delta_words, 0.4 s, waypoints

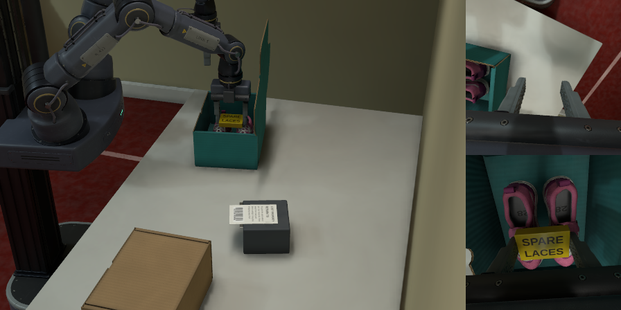R -21 955 1741, 0 100 0, 99 0 -14, 69. L -96 859 1976, 0 100 0, -3 0 100, 50. Base. Camera 1046, -1 53 85, 100 2 0

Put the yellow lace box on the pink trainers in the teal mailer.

R down 1 tipaway 0 open 20 L right 0 close 10 B500500500
